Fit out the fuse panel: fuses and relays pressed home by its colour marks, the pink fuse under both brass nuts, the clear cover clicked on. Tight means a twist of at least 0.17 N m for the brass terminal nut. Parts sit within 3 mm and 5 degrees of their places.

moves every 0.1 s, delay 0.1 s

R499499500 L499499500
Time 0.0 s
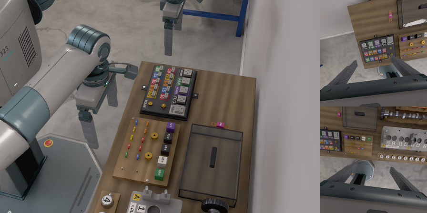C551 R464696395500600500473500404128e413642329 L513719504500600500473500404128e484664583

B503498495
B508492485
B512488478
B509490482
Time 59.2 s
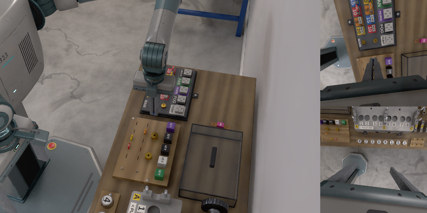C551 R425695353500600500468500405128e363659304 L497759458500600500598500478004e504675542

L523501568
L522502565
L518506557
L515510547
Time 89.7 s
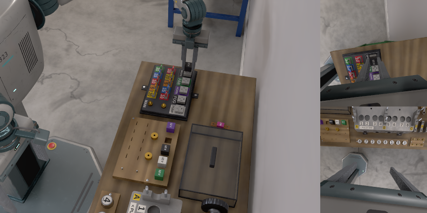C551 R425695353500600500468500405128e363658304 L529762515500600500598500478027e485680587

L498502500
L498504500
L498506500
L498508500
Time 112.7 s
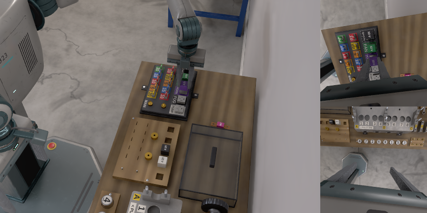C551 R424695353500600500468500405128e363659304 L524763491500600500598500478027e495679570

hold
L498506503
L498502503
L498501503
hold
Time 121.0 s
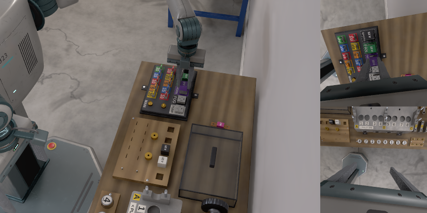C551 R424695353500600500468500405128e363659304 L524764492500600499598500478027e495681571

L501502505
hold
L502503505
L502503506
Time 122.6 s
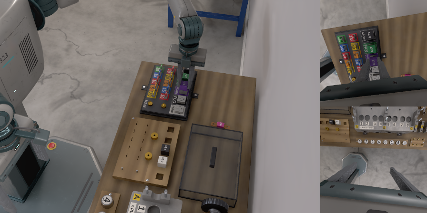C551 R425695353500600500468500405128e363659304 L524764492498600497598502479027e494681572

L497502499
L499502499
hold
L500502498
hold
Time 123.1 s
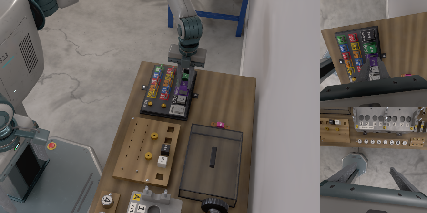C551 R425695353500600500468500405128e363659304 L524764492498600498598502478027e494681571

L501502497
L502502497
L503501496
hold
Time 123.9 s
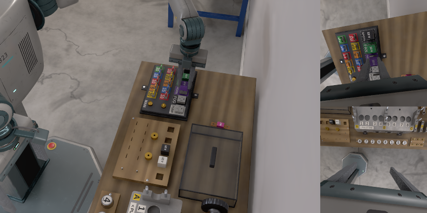C551 R424695354500600500468500405128e363659304 L524764492496600499597504478027e495681570

L499502499500500500500
L498503500502500502500
L498503500503500502500
L497502501
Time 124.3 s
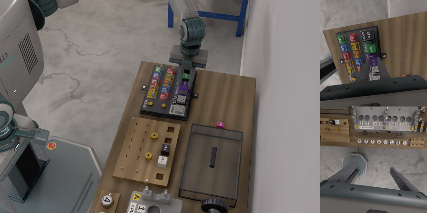C551 R425695353500600500468500405128e363659304 L524764492495600500597505478027e496681569

L497500502
L497499503
L497500503
L497501503
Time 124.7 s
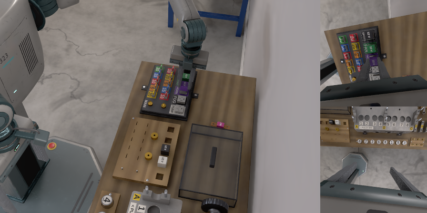C551 R425695353500600500468500405128e363659304 L524764492494600502597506478027e496681568

L493501501
L492502501
L491502501
L491502502
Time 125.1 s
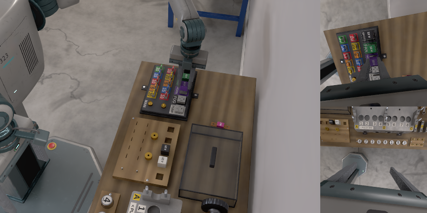C551 R425695353500600500468500405128e363659304 L524764492496600502597505478027e496681569

L492501502
L494500502
L496499502
L498499501
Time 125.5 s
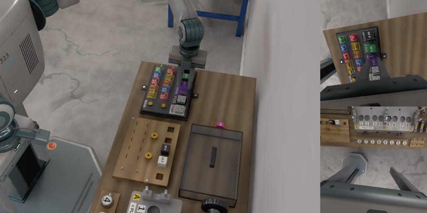C551 R425695353500600500468500405128e363659304 L524764492497600501598504478027e495681569

L500501501
L501502500
L501503501
hold
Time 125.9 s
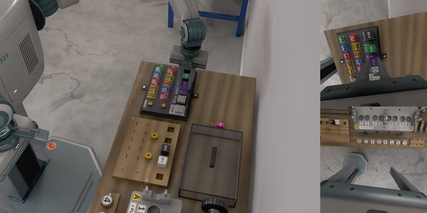C551 R425695353500600500468500405128e363659304 L524764492494600502597506478027e496681568

L501503500
hold
hold
L500503500
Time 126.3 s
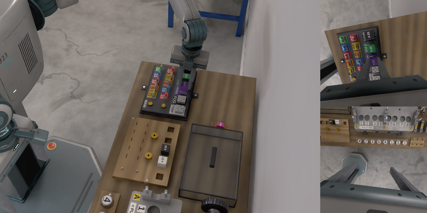C551 R424695353500600500468500405128e363659304 L524764492493600502597507478027e496681568

hold
L500502502
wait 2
L500502503
L501502504
L501502505
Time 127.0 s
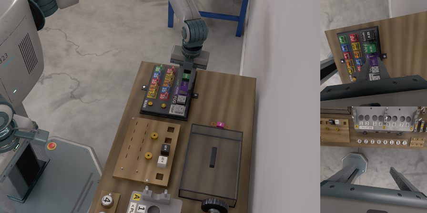C551 R425695353500600500468500405128e363659304 L524764492493600502597507478027e496681568

L502503505
L503503506
hold
L504503506
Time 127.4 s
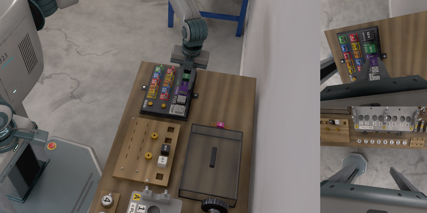C551 R424695353500600500468500405128e363659304 L524764492493600501597507478027e496682568

L505503506
L504503505
L503503504
L501503503
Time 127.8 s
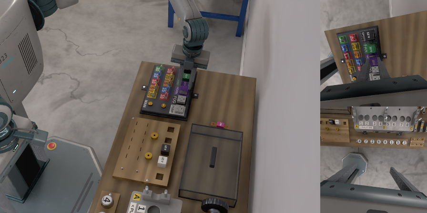C551 R424695353500600500468500405128e363659304 L524764492492600500597508478027e496682569

L500503501
L498503500
L497503500
L497503499
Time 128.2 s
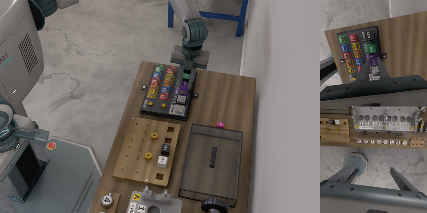C551 R425695353500600500468500405128e363659304 L524764492493600502597507478027e496682568

L496503499500501500500
L496502499
hold
L497502499
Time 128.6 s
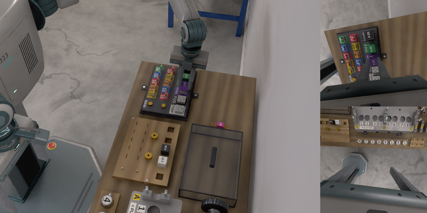C551 R425695353500600500468500405128e363659304 L524764492494600502597506478027e496681568

hold
L496502498
L496502498499502501500
hold
L497502497499501501500
L496502497499498501500
L496502497499497501500
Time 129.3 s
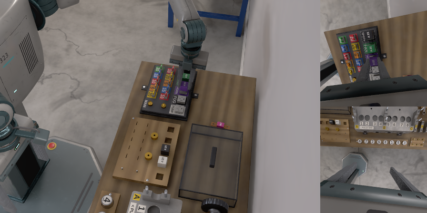C551 R425695353500600500468500405128e363659304 L524764492494600503597506477027e496681568

L496502497499498501500
L496502497499501502500
L495502497499503502500
hold
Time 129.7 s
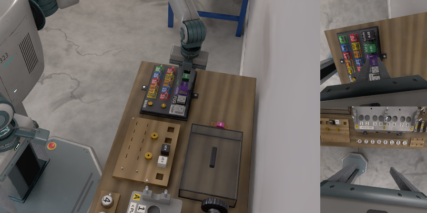C551 R425695353500600500468500405128e363659304 L524764492495600503597506479027e496681567

L496502498499499501500
L496502498498497501500
L497501498
L498500499
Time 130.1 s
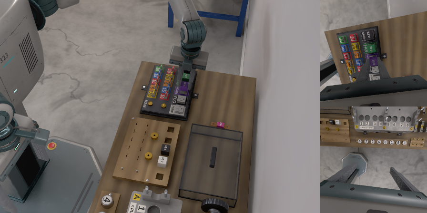C551 R425695353500600500468500405128e363659304 L524764492495600503597506478027e496681567

L499499500
hold
L499499500
hold
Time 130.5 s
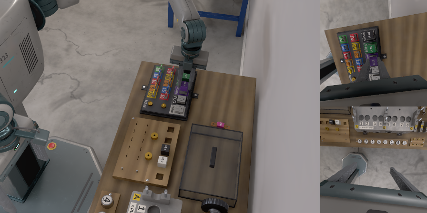C551 R425695353500600500468500405128e363659304 L524764492494600502598506479027e496682568

hold
L500507500498502497500
L501514499497502494500
L501520499
L501524499498501496500
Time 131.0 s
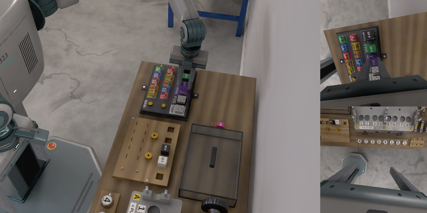C551 R424695353500600500468500405128e363659304 L524764492496600501598504478027e496682569

L501524500
L502522500
L502513500
L502508500
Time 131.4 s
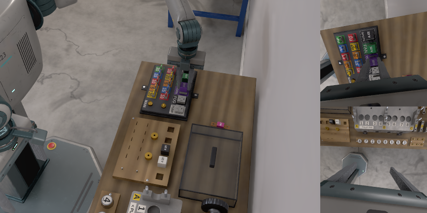C551 R424695353500600500468500405128e364659304 L524765492499600500597501478027e495683570

L502502500
L502497500
L502496499e500495500
L502496499
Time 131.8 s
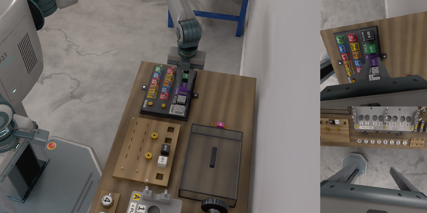C551 R425695353500600500468500405128e363659304 L524765492499600500597501477027e495683570

hold
hold
hold
hold
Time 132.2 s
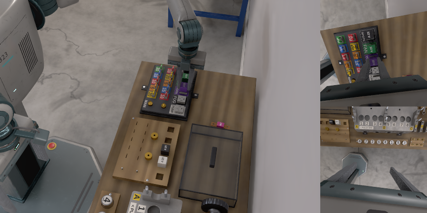C551 R425695353500600500468500405128e363658304 L524765492498600500597502477027e495682570

L502498499
L502499499499500499510
hold
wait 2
L499498501
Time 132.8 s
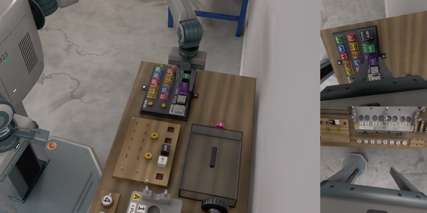C551 R425695353500600500468500405128e363658304 L525765491499600500597501477037e495682570

L499493501
L499486499
L496478490
L492473478
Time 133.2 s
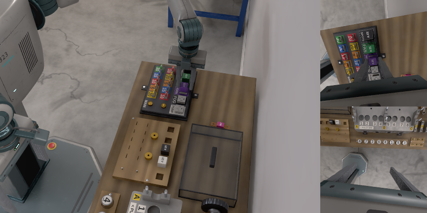C551 R425695353500600500468500405128e363658304 L525764491499600500597501477037e495681570

L487476461
L483483447
L480491438e520493446
L479496435e519494442
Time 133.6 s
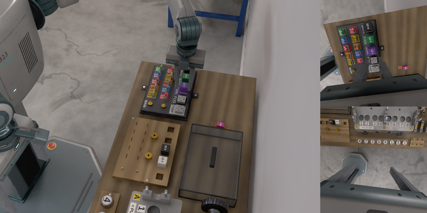C551 R425695353500600500468500405128e363658304 L522756481499600500597500477037e498678563

L479498434
L478498434
L478498434
L478499434
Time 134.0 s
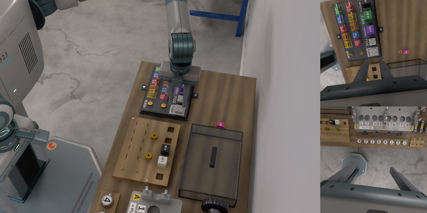C551 R425695353500600500468500405128e363658304 L516756461499600500597501477037e504676544

L478500434
L478501434499501500500
L479506438e500504437
L481512444
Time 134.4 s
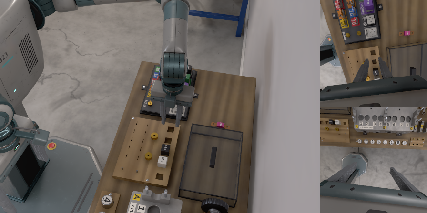C551 R425695353500600500468500405128e363658304 L509756439499600500597501477037e507677524

L486521460
L492528476
L496528490
L499523497
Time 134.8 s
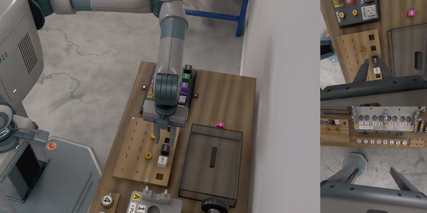C551 R425695353500600500468500405128e363658304 L504761424499600500597501477037e506680509

L499514500
hold
hold
L498511501
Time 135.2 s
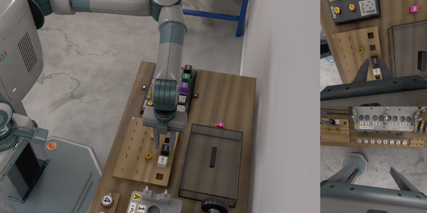C551 R424695354500600500468500405128e363658304 L504765423501600499597499477037e506682508

hold
hold
hold
L497517501500500503500
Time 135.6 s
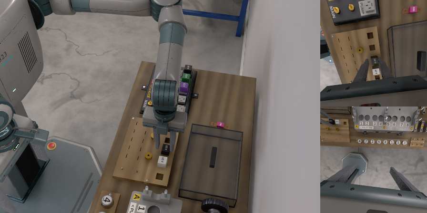C551 R424695353500600500468500405128e363658304 L505765423502600499597498477037e506682507

L499522500500499503463
L498523500
hold
L502525502
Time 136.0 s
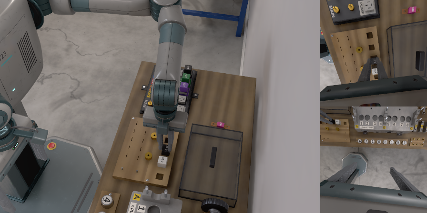C551 R424695354500600500468500405128e363658304 L504764423501600499597498478009e506682507

L503524501
L503518501
L503509502
L504494503
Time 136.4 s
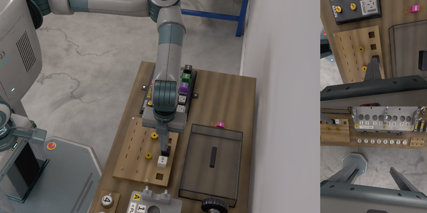C551 R424695353500600500468500405128e363658304 L504765423500600500597500478000e506683506

L506479508
L510471524
L511468543
L514477559
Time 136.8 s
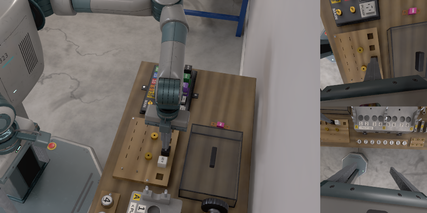C551 R426696352500600500468500405128e363658304 L506761424499600500598501478000e506681509

L516488567e500492561
L518496569e497495563
L519499569
L519500569
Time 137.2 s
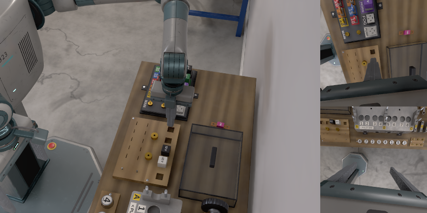C551 R424695353500600500468500405128e363658304 L511756444499600499598500478000e506677529

L519500569
L518503568
L517507564
L513514552
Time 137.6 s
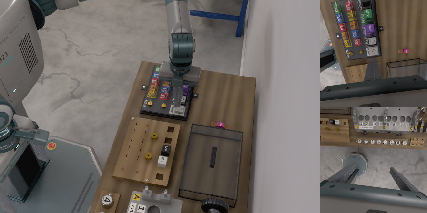C551 R425695353500600500468500405128e363658304 L517756465499600499598501478000e503677549

L509520538
L505522522e496510512
L502520511
L501514504
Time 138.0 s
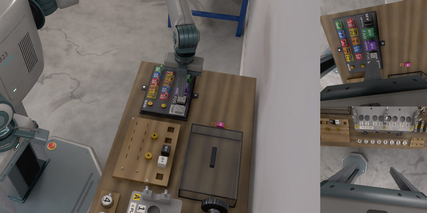C551 R425695353500600500468500405128e363658304 L521761479499600499598501478000e499681561

hold
hold
L499500501
hold
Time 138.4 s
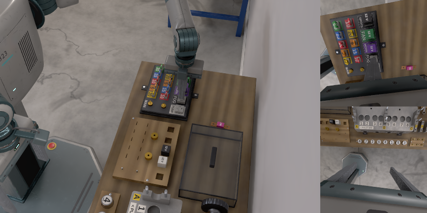C551 R425695353500600500468500405128e363658304 L521765480499600499598501478000e499682561

hold
L499492501501500499540
L499485498501500498540
L496477486500501498525
L492474471500501499500
